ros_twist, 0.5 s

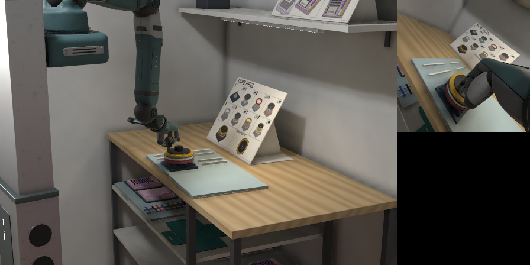R 506 225 82, 20 20 -96, 93 27 25, 0, tips 21 44 80, 18 44 123, 6 44 74. Camera -561 -1610 675, 53 81 -24, 84 -54 0

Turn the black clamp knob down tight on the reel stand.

twist: {linear: {x: 0.003, y: 0.006, z: 0.000}, angular: {x: 0.00, y: 0.01, z: 0.02}}
gripper: {position: 0.000}
thumb: {thumb_x: 0.000, thumb_y: 0.000, thumb_z: 0.000}
index: {index_x: -0.002, index_y: 0.008, index_z: 0.002}
middle: {middle_x: 0.000, middle_y: 0.000, middle_z: 0.000}
